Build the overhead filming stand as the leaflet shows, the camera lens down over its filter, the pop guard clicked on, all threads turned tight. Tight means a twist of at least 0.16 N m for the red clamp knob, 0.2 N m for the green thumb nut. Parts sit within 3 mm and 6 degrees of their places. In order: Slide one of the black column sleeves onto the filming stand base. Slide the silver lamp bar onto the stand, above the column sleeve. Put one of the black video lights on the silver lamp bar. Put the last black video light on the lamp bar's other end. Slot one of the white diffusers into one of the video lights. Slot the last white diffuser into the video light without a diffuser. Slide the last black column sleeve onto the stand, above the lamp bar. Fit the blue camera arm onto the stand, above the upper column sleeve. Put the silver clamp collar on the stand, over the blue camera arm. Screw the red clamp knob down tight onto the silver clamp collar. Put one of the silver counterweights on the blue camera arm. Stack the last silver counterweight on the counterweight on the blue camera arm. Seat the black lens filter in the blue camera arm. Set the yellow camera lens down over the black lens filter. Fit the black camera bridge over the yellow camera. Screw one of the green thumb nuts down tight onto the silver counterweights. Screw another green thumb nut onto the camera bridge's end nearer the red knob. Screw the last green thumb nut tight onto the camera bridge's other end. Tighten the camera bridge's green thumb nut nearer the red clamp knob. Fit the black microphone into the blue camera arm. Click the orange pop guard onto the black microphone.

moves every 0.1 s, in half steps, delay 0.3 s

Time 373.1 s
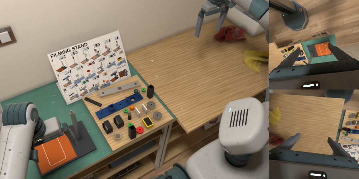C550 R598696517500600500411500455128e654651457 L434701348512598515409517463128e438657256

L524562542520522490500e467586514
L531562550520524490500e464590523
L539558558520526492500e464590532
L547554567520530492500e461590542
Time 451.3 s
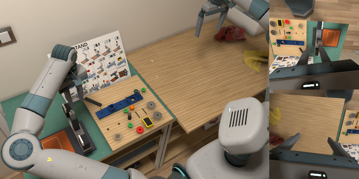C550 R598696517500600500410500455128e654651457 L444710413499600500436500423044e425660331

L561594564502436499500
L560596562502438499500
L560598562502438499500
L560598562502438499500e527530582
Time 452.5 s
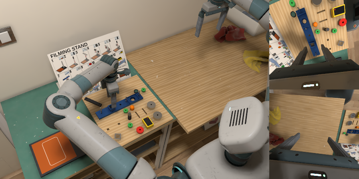C550 R598696517500600500411500455128e654651457 L475757447500600499543499410064e440672372

L505508502
hold
hold
hold
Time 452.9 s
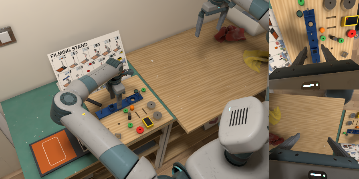C550 R598696517500600500411500455128e654651457 L479764451500600500553500415064e442675376

hold
hold
L499498498
L497498499
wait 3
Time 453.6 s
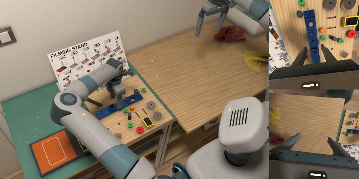C550 R598696517500600500410500455128e654651457 L478763451500600500553500415064e442675376

L498508496
L498522496
L498540496
L499552498e506526515
L499550498e506526515
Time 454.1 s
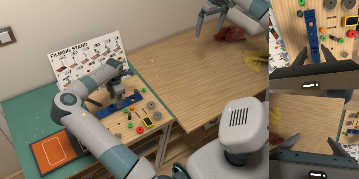C550 R598696517500600500411500455128e654651457 L478764451500600500553500415064e442676376

L499540498
L501522497
L501510497
hold
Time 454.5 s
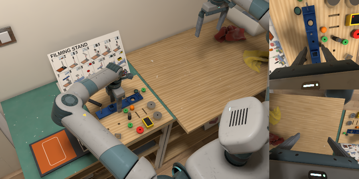C550 R598696517500600500411500455128e654651457 L478773451500600500553500415064e442679377

hold
L499498498500500500460
L499498498500500500460
L499498498500500500460
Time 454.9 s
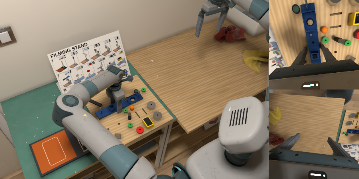C550 R598696517500600500411500455128e654651457 L478775451500600500553500415064e442680377

L499498498500500500490
L499498498500500500490
L499498498500500500490
hold
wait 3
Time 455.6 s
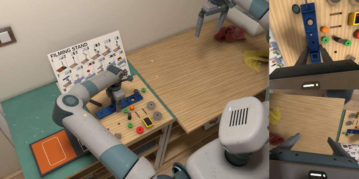C550 R598696517500600500411500455128e654651457 L478775451500600500552500415048e442680378

L498486496
L498472494500504500500
L491444489500516500500
L485426480500532500500
L474416469502548499500
L467418462499560498500
L462424460499566498500e475472454
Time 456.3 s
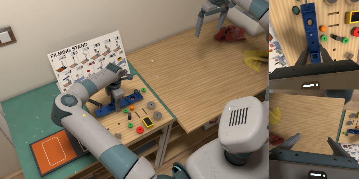C550 R598696518500600500411500455128e654651457 L477768449500600500545500411048e441677375

L462428460499570498500e477474455
L461428458500570500500e476478453
L463428457500570500500e479478455
L461430458500568500500
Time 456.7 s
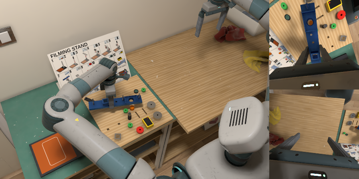C550 R598696517500600500411500455128e654651457 L470755443500600500508500400048e436671366

L463430457500570500500
L463432457498570501500
L463432457498570501500
L462432460500570500500
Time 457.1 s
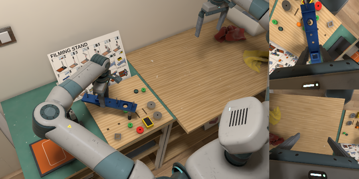C550 R598696517500600500411500455128e654651457 L464743436500600500466500406048e431668357

L462432460500570500500e487484458
L463434457500570500500
L463434457498568501500
L463434457498568501500
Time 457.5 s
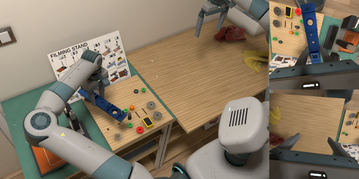C550 R598696517500600500411500455128e654651457 L457732429500600500430500428048e428665348

L462434460500570500500
L462436460500570500500
L462438460500570500500e493490468
L463448457500570500500e493492468
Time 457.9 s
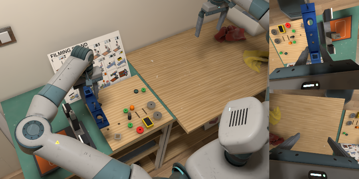C550 R598696517500600500411500455128e654651457 L450721422500600500407500463048e426664341

L463460457500570500500e493496466
L463476457500570500500
L464488459498570501500
L464498459498570501500
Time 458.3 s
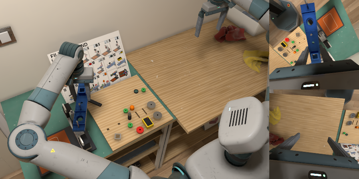C550 R598696517500600500411500455128e654651457 L443712415500600500400500506048e424662333

L464502459498570501500
L463502457501570502500
L464500459501568502500
L466504460500564500500e491516469
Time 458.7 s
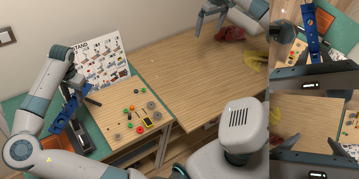C550 R598696517500600500411500455128e654651457 L436711409500600500411500546048e422666327

L470506465500558500500e493514473
L478508472500544500500e495512476
L485506480501530502500
L494502490499516503500
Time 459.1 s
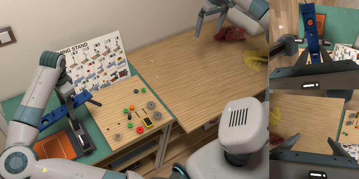C550 R598696517500600500411500455128e654651457 L430712402500600500436500577048e420669320

hold
hold
L502496499500500500500
L501496497
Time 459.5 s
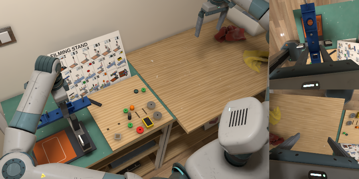C550 R598696517500600500410500455128e654651457 L428713400500600500448500585048e419670318

L501498497
L503504497
L504510498502500499500
L504514498
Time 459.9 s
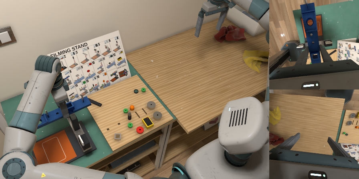C550 R598696517500600500411500455128e654651457 L428714400500600500448500585048e419671318

L504514498
L504514498
L502516499
L502518499
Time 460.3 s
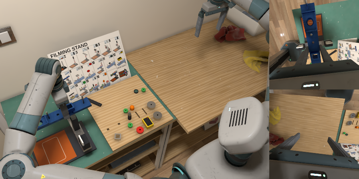C550 R598696517500600500411500455128e654651457 L428716400500600501448499585048e419672317

L501524497
L501536497
L501548497
L501548497
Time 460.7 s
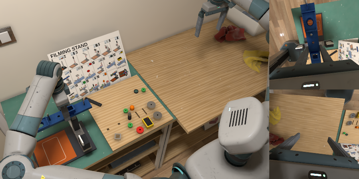C550 R598696517500600500411500455128e654651457 L428720400501600501448499585048e418674317

L501538497
L501522497
hold
hold
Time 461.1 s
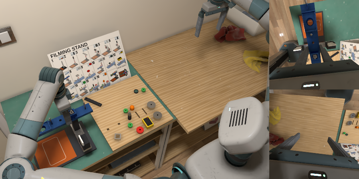C550 R598696517500600500410500455128e654651457 L428728400501600501448499585048e418677316

hold
L501498497500500500512
hold
hold
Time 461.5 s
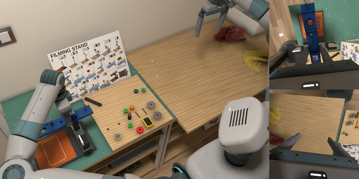C550 R598696517500600500411500455128e654651457 L428730400500600501448499585048e418678316

hold
hold
L502498499
hold
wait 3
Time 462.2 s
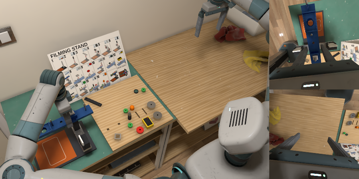C550 R598696517500600500411500455128e654651457 L428730400501600501448499585060e418678315

L504498498
hold
hold
L502498499
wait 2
L502486499
L504470498e504482509
L511440500500496500500e507466512
L522416500500490500500e509460518
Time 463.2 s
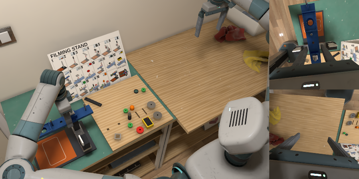C550 R598696517500600500411500455128e654651457 L428729400501600501448499585060e418678316

L548408502500474500500e511456528
L578414505498458501500e515452535
L605436508498444501500e517452541
L620460509498436501488e518454544
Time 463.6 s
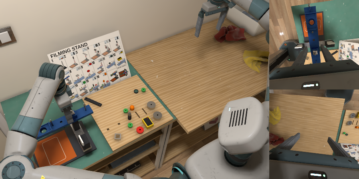C550 R598696517500600500410500455128e654651457 L432717400501600501442499582060e419672317

L625494509500434500500
L620526509499436498500
L609562507499442498500
L593590505499450498500
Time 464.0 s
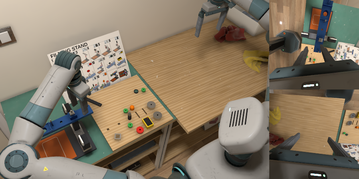C550 R598696517500600500410500455128e654651457 L451709402499600501417499556048e422664324

L575610504499460498500e499528539
L560620503501468497500e497536536
L550624501501474497500e497542534
L546626501501478497500e495550535
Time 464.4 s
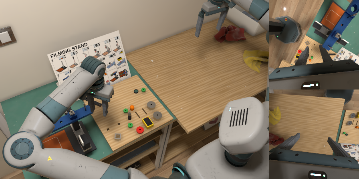C550 R598696517500600500411500455128e654651457 L467723403499600500404499528048e423665331

L543626500501478497500e500554541
L541626500499480498500e501554545
L538620502500480500500
L533608501502482499500
